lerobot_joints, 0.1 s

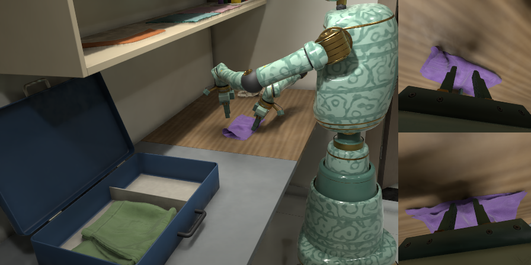R joints 50 12 -84 96 53 -105 115, 425 7 16, 42 0 -91, -1 100 0, 36. L joints 71 10 -74 61 101 -101 -84, 548 46 89, -5 -13 -99, 30 -95 11, 36. Torso joints 349. Base. Camera -104 1672 748, 41 -82 -39, -91 -41 -9
{"right_j1.pos": 50.1, "right_j2.pos": 11.5, "right_j3.pos": -84.1, "right_j4.pos": 96.0, "right_j5.pos": 52.9, "right_j6.pos": -104.7, "right_j7.pos": 115.3, "right_grip.pos": 33, "left_j1.pos": 70.9, "left_j2.pos": 10.0, "left_j3.pos": -73.6, "left_j4.pos": 60.6, "left_j5.pos": 100.7, "left_j6.pos": -100.6, "left_j7.pos": -84.3, "left_grip.pos": 32, "t1.pos": 348.9, "forward.pos": 0.0, "left.pos": 0.0, "turn_left.pos": 0.0}

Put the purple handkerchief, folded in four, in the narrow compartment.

{"right_j1.pos": 50.0, "right_j2.pos": 11.5, "right_j3.pos": -84.2, "right_j4.pos": 95.6, "right_j5.pos": 52.7, "right_j6.pos": -104.1, "right_j7.pos": 115.0, "right_grip.pos": 33, "left_j1.pos": 71.4, "left_j2.pos": 5.9, "left_j3.pos": -75.1, "left_j4.pos": 57.5, "left_j5.pos": 98.4, "left_j6.pos": -101.6, "left_j7.pos": -89.2, "left_grip.pos": 32, "t1.pos": 348.7, "forward.pos": 0.0, "left.pos": 0.0, "turn_left.pos": 0.0}
